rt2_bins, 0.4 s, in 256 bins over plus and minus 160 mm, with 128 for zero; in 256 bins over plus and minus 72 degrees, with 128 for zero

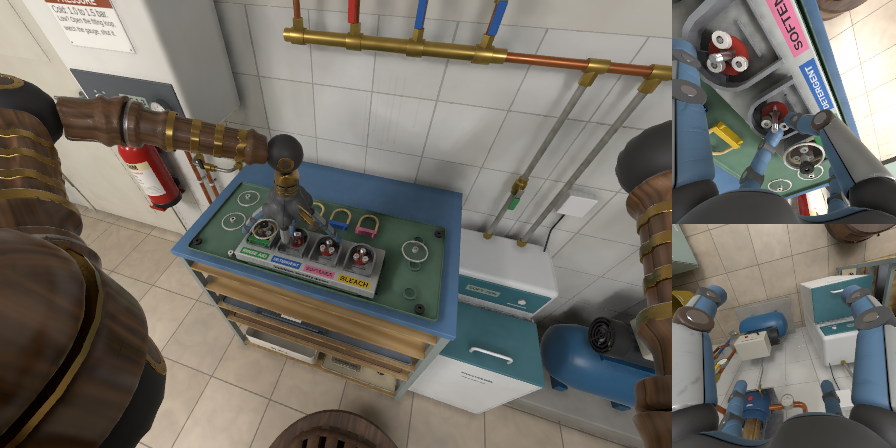R 516 -705 259, 0 0 -100, 84 54 0, 195, tips 0 -110 179, 109 0 179, 0 109 179, -109 0 179. L 559 314 73, -2 7 -100, -97 -25 0, 11, tips 0 15 179, 138 0 165, 0 -16 179, -129 0 170. Base. Camera 112 25 709, 63 21 -75, 32 -95 0

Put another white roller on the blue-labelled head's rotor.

0 128 128 128 128 128 128 0 128 128 128 128 128 128 128 128 128 128 128 128 128 128 128 128 128 128 237 128 133 130 128 128 128 128 122 131 128 128 128 128 128 128
